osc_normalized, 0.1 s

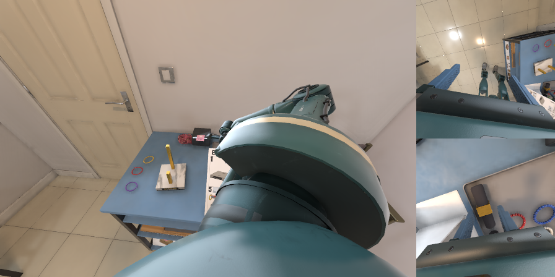R 260 -540 85, 6 -3 -100, 33 -94 4, 52. L 527 218 500, 0 0 -100, 0 -100 0, 110. Base. Head -59 40. Camera 73 -73 644, 39 -66 -64, -86 -51 0

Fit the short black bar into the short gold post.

[-0.012, -0.003, -0.032, 0.002, 0.006, 0.028, 0.05, 0.000, 0.000, 0.000, 0.000, 0.000, 0.000, -1.00, 0.000, 0.000, 0.000, 0.000, 0.000]
